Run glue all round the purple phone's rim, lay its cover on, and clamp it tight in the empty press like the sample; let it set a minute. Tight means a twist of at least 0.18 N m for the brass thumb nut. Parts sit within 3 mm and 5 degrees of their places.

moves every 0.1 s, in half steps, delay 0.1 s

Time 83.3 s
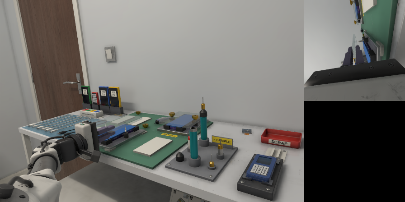C512 R463557433560500580500600500010e455539301

hold
R500508500
R500516500
R500518500
R500514500
hold
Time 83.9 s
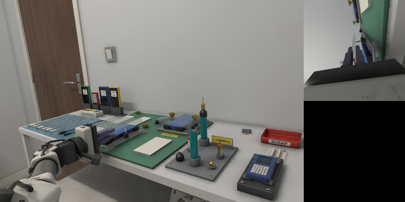C512 R463560433560500580500600500010e454541301

hold
R500498500
hold
R500500500
R500508500
R500516500
R500518500
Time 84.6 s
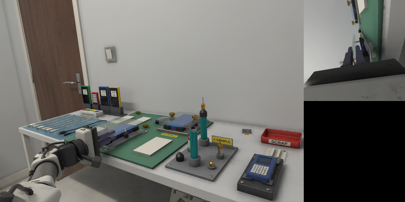C512 R463562433560500580500600500010e454542301

R498516500
hold
hold
R500504500496500498500
R500504500
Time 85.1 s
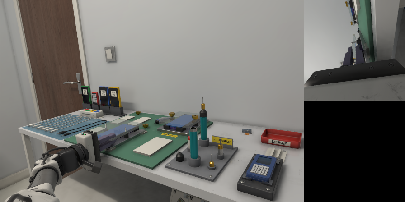C512 R463565433560498580500600503010e452545301

R500504500494500498510
R500504500494500500505
hold
hold
hold
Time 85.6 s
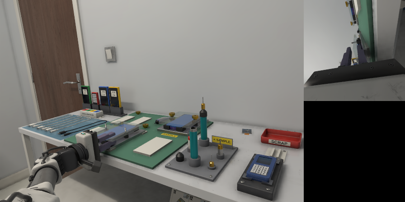C512 R463564433560499580500600501019e453544301

hold
R500502498
R493502488
R483502477
R474500468e500498476
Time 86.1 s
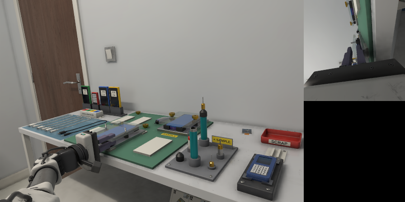C512 R463565432560500580500600500014e453544300

R472492464
R476472468
R484448475
R485430481
R487426483
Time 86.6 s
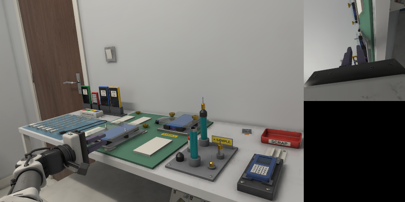C512 R456560424560500580500600500015e453542294

R491440487e512468493
R495460492
R498482496
hold
hold
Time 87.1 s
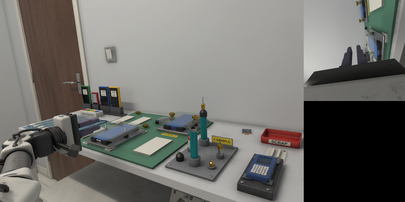C512 R454546420560500580500600500015e456536291

R500500502500500498500
R498496504498498496500
R495492510497494492500e502496500
R491486517495488486500e504492496
R489482521493484478500e504488498
R482476527490480469500e506484498
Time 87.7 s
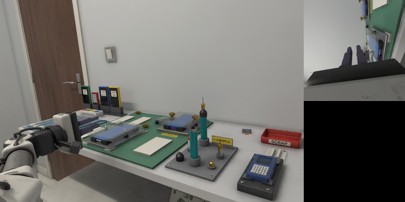C512 R453545422558499582505600498015e456535292

R476472531488476463500e506482500
R472472534485472457500e508476501
R466472534483468449500e510468497
R458472533484466443500e510468499
R452476531484464435500e510466501
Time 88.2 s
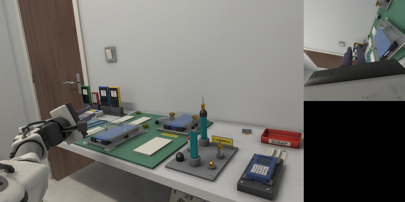C512 R446538431533492594543590492015e458529292

R450484527483462429500e508468501
R449494519481460423500e508464499
R447504511481458419500e508460499
R448514503481454417500e508456501
R456524495482452413500e508454503
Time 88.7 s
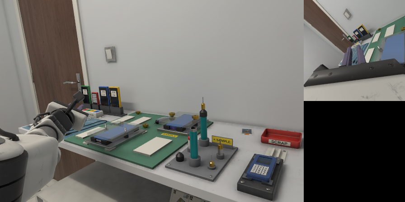C512 R433535437494499600591542506015e461519292

R467534484482450411500e506456504
R478542473480450411500
R485546459480444409500
R503552452480442411500
R520552445479444418500
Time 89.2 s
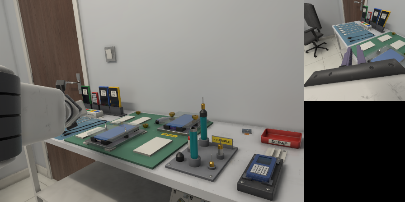C512 R425544431462535586582470549015e462502293

R534546438477444422500e500500496
R545538431475444428500e498504494
R559532430472448434500e498476500
R563524428470450440500e497464508
R567508428471452448500e496458504
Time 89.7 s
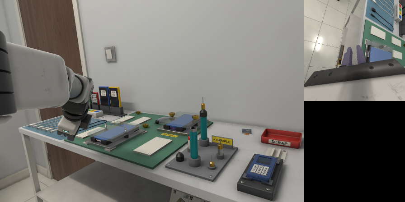C512 R435555414464577553514448584015e462496293

R565502428471456454500e496462506
R563494432471460460500e496468506
R558486440470464466500e495468508
R552484445472470472500e496474506
R545482453475476478500e496478504
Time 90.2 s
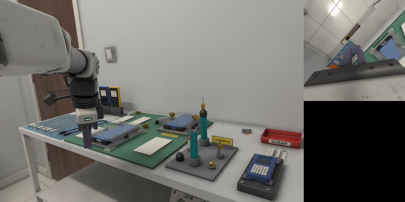C512 R451555397484596523466473590015e461486294

R537482460479480483500e498486506
R528484470483484487500
R519488479489490491500
R511494487492494495500
hold
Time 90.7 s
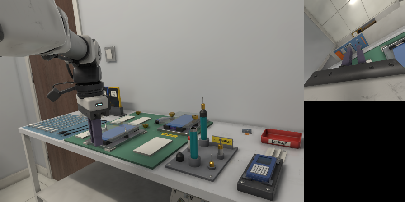C512 R462550386499600501445499584015e460482295

R500500500500500500500
hold
hold
B502501500
B508502500
B518504500
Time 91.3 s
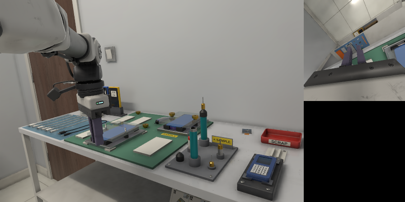C512 R463549386500600500444500583015e460481295

B528506500
B538508500
B546510500
B553511500
B559512500
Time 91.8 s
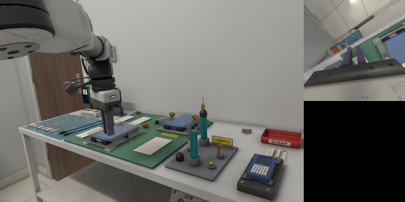C512 R468549404500600500444500583015e464481311

B563513501
B566514501
B567515500
B567515500
B565514500
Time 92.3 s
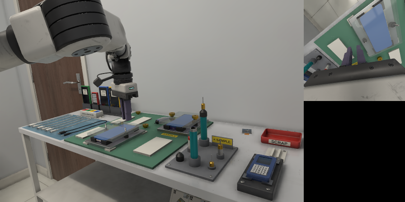C512 R476549435500600500444500583015e474481345

B562513500
B557512500
B551511500
B544509500
B536507500
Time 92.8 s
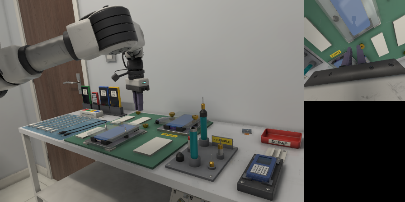C512 R486550470500600500444500583015e483481376

B526505500
B516504500
hold
hold
hold
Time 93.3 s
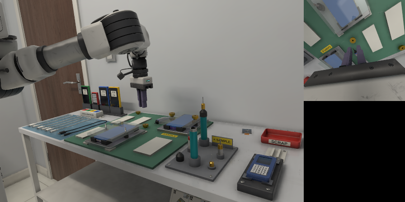C512 R488550479500600500444500583015e486481389

hold
hold
hold
hold
R500514500500498500523
